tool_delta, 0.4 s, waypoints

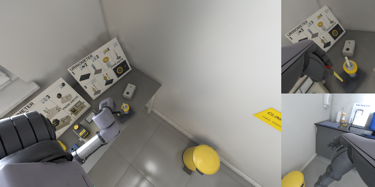R 302 710 -276, 40 84 36, 85 -19 -50, 96, tips 15 -12 123, 26 105 124, 5 106 125, -16 106 122, -40 102 103. L -156 754 275, 16 98 8, 36 1 -93, 4, tips 15 -36 123, 21 -54 125, 5 -56 125, -12 -42 56, -28 -40 51. Base. Head 49 64. Camera 967, 0 90 44, 100 0 0

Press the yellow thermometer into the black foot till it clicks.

R500500500 L499500508500500500496t504473488i499514494m500514493r500500500l500500500 B500500500
